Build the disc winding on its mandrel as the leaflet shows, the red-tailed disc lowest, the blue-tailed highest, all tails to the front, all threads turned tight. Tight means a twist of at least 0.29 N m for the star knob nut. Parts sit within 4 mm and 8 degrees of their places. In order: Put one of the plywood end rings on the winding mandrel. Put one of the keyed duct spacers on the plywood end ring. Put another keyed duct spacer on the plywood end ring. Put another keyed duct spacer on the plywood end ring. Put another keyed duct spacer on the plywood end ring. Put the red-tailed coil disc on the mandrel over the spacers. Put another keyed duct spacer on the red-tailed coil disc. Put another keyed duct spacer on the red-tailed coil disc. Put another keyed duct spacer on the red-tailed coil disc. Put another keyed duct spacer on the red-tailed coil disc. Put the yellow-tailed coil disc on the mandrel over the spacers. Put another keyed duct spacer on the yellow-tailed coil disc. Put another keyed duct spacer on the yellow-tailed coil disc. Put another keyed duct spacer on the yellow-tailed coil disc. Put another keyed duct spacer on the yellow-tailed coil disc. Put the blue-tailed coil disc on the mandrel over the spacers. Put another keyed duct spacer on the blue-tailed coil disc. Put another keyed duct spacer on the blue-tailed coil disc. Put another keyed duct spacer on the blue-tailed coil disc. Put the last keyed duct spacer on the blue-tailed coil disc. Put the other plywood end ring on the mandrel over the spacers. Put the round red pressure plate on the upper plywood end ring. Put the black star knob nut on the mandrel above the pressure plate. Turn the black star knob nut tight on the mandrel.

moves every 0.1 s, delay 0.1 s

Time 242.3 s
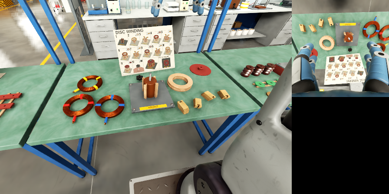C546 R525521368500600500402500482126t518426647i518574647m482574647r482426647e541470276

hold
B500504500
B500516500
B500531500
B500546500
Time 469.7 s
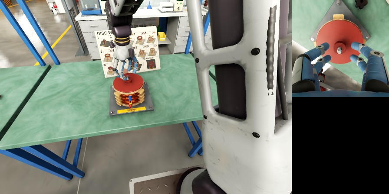C546 R475584378499600500560500580058t519463646i518537646m482537646r482463646e517483303

R479497551500513500500t500490500i500510500m500510500r500490500
R477520555500515500500
R478533553500517500500r500496500
R481544545500517500500
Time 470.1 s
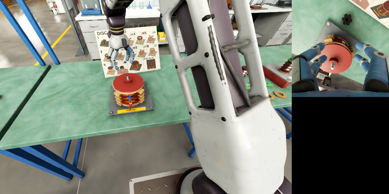C546 R466587399499600500575501566076t519453646i518546646m482546646r482454646e509498320

R485552536501517500500
R489553527501515500500
R491550521501513500500
R494542516501509500500
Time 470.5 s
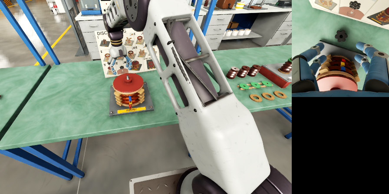C546 R461608411500600500588500548077t519453646i518546646m482546646r482453646e503515333

R496533510501507500500
R498521505
R499510502
hold
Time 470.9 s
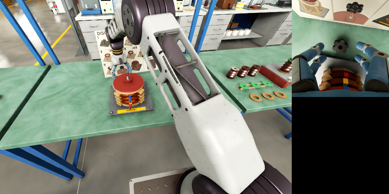C546 R459617414500600500591500542077t519453646i518546646m482546646r482453646e501521336

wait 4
R500501500
R500501500500501500500
hold
hold
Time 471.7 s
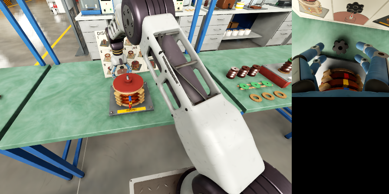C546 R459618414500600500591500542077t519453646i518546646m482546646r482453646e501521336

R500509499t500503500i500497500m500497500r500502500
R500517499500499501500t500506500i500495500m500495500r500505500
R500520499i500495500m500495500
R501515499t500504500i500496500m500496500r500505500
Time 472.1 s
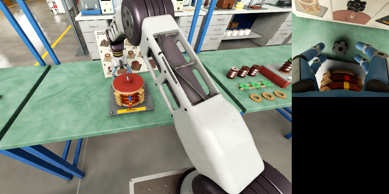C546 R459622414499600500591501543070t519457646i518543646m482543646r482456646e501523337

R500509500t500507500i500490500m500490500r500510500
Rt500501500i500499500m500499500r500501500
Rm500500501r500500501
Ri500503500m500503500r500497500
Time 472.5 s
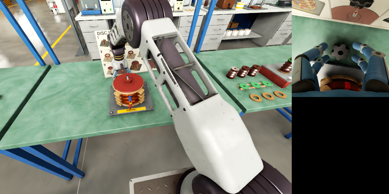C546 R460625414499600500590501543060t519462646i518538646m482538646r482462647e500524338

Rt500502500i500498500m500498500r500502500
Rt500506501i500493501m500493500r500507500
Rt500510501i500490501m500490500r500510500
Rt500511500i500488500m500488500r500512500
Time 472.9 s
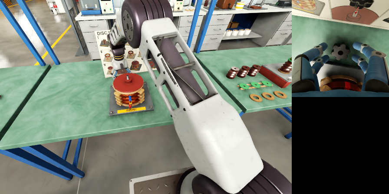C546 R460625414499600500590501543056t519464647i518536647m482536647r482464647e500524338

Rt500511500i500488500m500488500r500512500
Rt500511500i500488500m500488500r500512500
Rt500502499i500497499m500497499r500503499
Rt500505498i500492497m500492497r500507497
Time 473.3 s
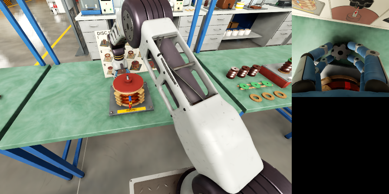C546 R460625414499600500590501543030t519477647i518523647m482524647r482478647e500524338

Rt500509496i500488495m500486495r500512495
Rt500512496i500485495m500484495r500515495
Ri500487496r500513496
hold
hold
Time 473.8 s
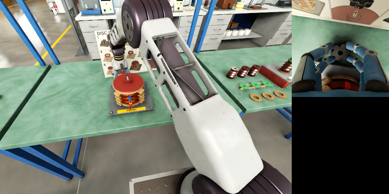C546 R460625414499600500590501543027t519477646i518520645m482522646r482480645e500524338

R501489499500496500500
R501479497499489500500
R502471496500473500500
R502473495500459500500
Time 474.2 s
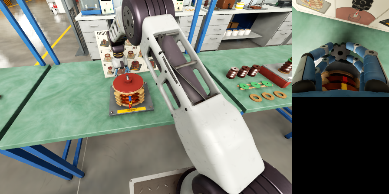C546 R460619413499600500581501558027t519477646i518520645m482522646r482480645e502520336

R503472494500452499500
R502474493499451499500
R502475494499450500500
R503476494499450500500
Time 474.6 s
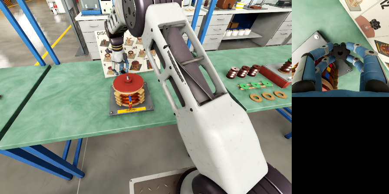C546 R461608410500600499526501597027t519477646i518520645m482522646r482480645e503514332

R503477494500450500500
R503478492500451500500
R503479491499451500500
R504480490499450500500
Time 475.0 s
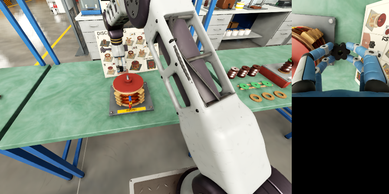C546 R462599407500600499457501590027t519477646i518520645m482522646r482480645e505508328

R505482488500450500500
R506485486500450500500
R507486484499450500500
R507488484499450500500
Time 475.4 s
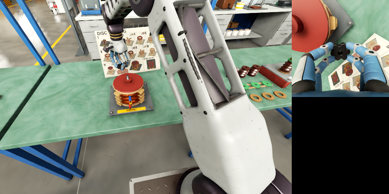C546 R465592401500600499409500540027t519477646i518520645m482522646r482480645e507501323

R507488483500451500500
R507489482500451500500
R508488481500450500500
R508489481499450500500
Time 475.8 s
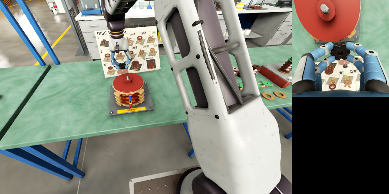C546 R468588394500600500404500472027t519477646i518520645m482522646r482480645e511494316

R508489481499450500500
R508490481499451500500
R508489480500451500500
R508490479500450500500
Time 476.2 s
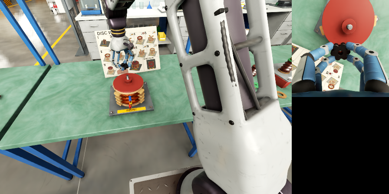C546 R471583386500600500445500417027t519477646i518520645m482522646r482480645e514488309

R509492477500450500500
R510495477499451500500
R510500478499454500500
R508504481500459500500
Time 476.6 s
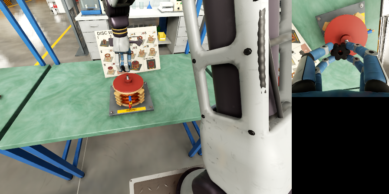C546 R475581377500600499511499401027t519477646i518520645m482522646r482480645e518483302

R505504487500475500500
R502502495500490500500
hold
hold
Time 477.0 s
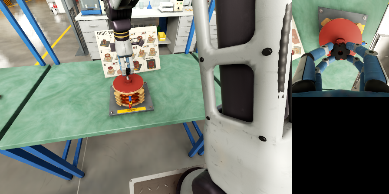C546 R476583374500600500533500406027t519477646i518520645m482522646r482480645e519481299

hold
R499502500
R499504500
R500506500
R500505500
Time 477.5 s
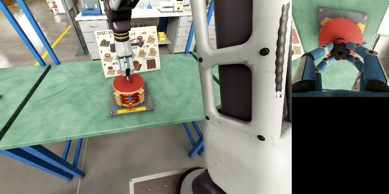C546 R476584374500600500533500406027t519477646i518520645m482522646r482480645e518481300

R500506500
R500506500
R500500500
hold
